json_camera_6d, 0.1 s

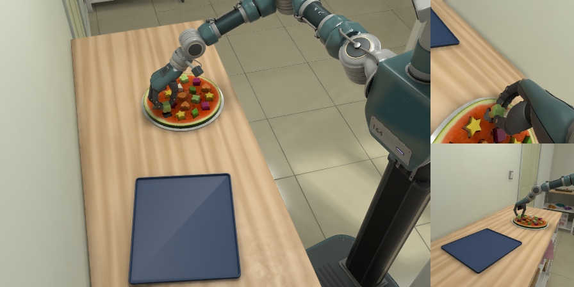R -161 -132 1468, 0 68 74, -93 26 -24, 20, tips 15 30 124, 24 65 125, 6 65 125, -10 43 56, -22 41 51. Base. Camera 1067, 0 -67 -74
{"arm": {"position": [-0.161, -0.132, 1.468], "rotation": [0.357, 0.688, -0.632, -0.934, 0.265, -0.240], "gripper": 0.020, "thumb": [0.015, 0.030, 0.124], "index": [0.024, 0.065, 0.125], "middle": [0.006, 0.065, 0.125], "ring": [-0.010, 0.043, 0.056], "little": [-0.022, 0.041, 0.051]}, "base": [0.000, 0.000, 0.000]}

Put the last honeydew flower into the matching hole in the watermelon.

{"arm": {"position": [-0.161, -0.130, 1.470], "rotation": [0.374, 0.684, -0.626, -0.927, 0.272, -0.256], "gripper": 0.005, "thumb": [0.016, 0.039, 0.122], "index": [0.023, 0.059, 0.123], "middle": [0.006, 0.060, 0.123], "ring": [-0.010, 0.042, 0.056], "little": [-0.021, 0.040, 0.051]}, "base": [0.000, 0.000, 0.000]}
